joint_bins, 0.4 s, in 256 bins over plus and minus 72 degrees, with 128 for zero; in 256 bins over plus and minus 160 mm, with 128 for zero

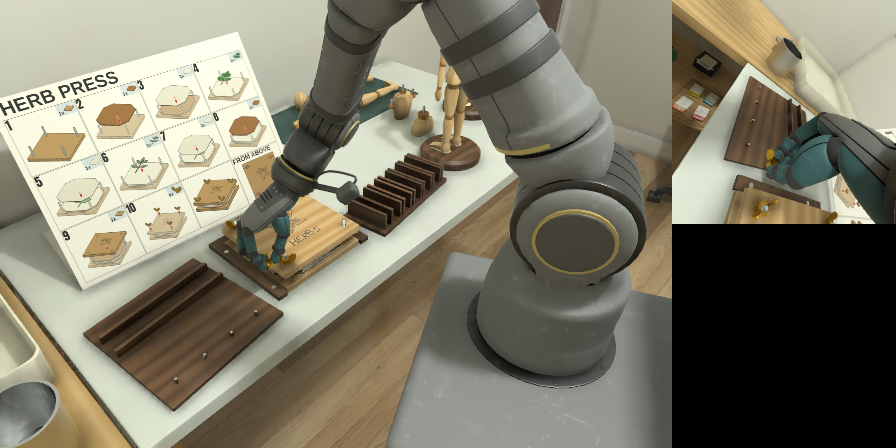R joints 0 29 -29 124 80 49 -136, 420 -63 79, 1 0 -100, 70 72 1, 5, tips 12 29 104, 17 49 106, 4 44 104. Torso joints 578. Base. Camera 112 434 586, 30 -73 -61, -93 -36 -2

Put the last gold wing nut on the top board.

151 142 119 108 111 156 114 0 128 131 126 128 125 126 128 127 127 127 128 128 128
